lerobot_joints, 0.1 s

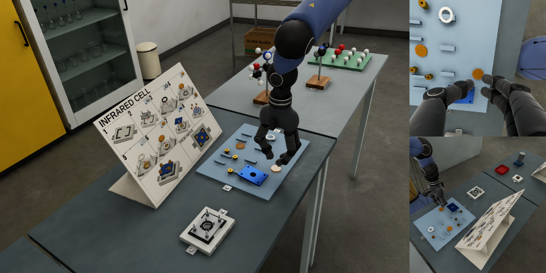R joints 113 20 -120 106 -62 13 -2, 739 -27 61, 3 1 -100, -100 7 -3, 14, tips 0 -19 177, 15 17 178, -15 17 178. Torso joints 622. Camera 490 718 684, 46 -69 -57, -86 -49 -10
{"j1.pos": 113.2, "j2.pos": 19.9, "j3.pos": -120.2, "j4.pos": 105.9, "j5.pos": -62.3, "j6.pos": 13.0, "j7.pos": -1.8, "grip.pos": 9, "thumb_x.pos": 0.0, "thumb_y.pos": -19.0, "thumb_z.pos": 176.7, "index_x.pos": 15.2, "index_y.pos": 17.4, "index_z.pos": 177.7, "middle_x.pos": -15.2, "middle_y.pos": 17.2, "middle_z.pos": 178.1, "t1.pos": 622.4}

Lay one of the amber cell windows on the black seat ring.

{"j1.pos": 112.6, "j2.pos": 19.4, "j3.pos": -120.3, "j4.pos": 104.7, "j5.pos": -62.8, "j6.pos": 14.5, "j7.pos": -2.5, "grip.pos": 9, "thumb_x.pos": 0.0, "thumb_y.pos": -19.3, "thumb_z.pos": 176.6, "index_x.pos": 15.2, "index_y.pos": 17.5, "index_z.pos": 177.7, "middle_x.pos": -15.2, "middle_y.pos": 17.1, "middle_z.pos": 178.2, "t1.pos": 622.5}
